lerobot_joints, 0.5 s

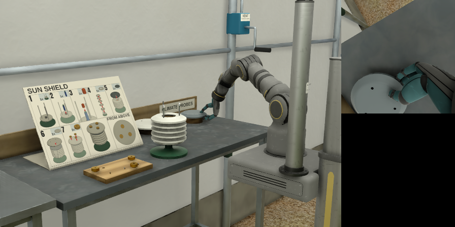R joints 18 57 -22 59 48 53 113, 644 -244 882, 87 22 -43, -42 -11 -90, 8, tips 12 28 104, 21 50 105, 5 46 104. Torso joints 515. Base. Camera -687 1350 1355, 68 -70 -22, -72 -70 0
{"j1.pos": 17.9, "j2.pos": 57.3, "j3.pos": -22.5, "j4.pos": 59.1, "j5.pos": 47.7, "j6.pos": 53.1, "j7.pos": 112.9, "grip.pos": 9, "thumb_x.pos": 12.4, "thumb_y.pos": 27.9, "thumb_z.pos": 103.8, "index_x.pos": 20.5, "index_y.pos": 50.1, "index_z.pos": 104.9, "middle_x.pos": 4.8, "middle_y.pos": 46.2, "middle_z.pos": 103.8, "t1.pos": 515.3, "forward.pos": 0.0, "left.pos": 0.0, "turn_left.pos": 0.0}

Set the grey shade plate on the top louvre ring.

{"j1.pos": 29.2, "j2.pos": 51.3, "j3.pos": -7.1, "j4.pos": 75.2, "j5.pos": 66.6, "j6.pos": 39.9, "j7.pos": 84.7, "grip.pos": 0, "thumb_x.pos": 14.0, "thumb_y.pos": 42.8, "thumb_z.pos": 98.6, "index_x.pos": 19.2, "index_y.pos": 42.8, "index_z.pos": 102.4, "middle_x.pos": 4.5, "middle_y.pos": 41.7, "middle_z.pos": 101.7, "t1.pos": 515.3, "forward.pos": 0.1, "left.pos": -0.1, "turn_left.pos": 0.0}
